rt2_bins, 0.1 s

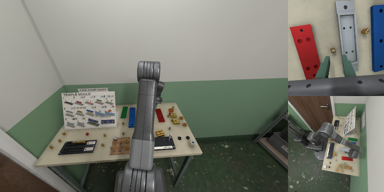R 603 -130 72, -13 23 -97, 5 97 22, 28. Base. Camera -80 -7 678, 83 -6 -56, -7 -100 0

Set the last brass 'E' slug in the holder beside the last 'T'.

0 128 128 125 136 121 134 189 128 128 128
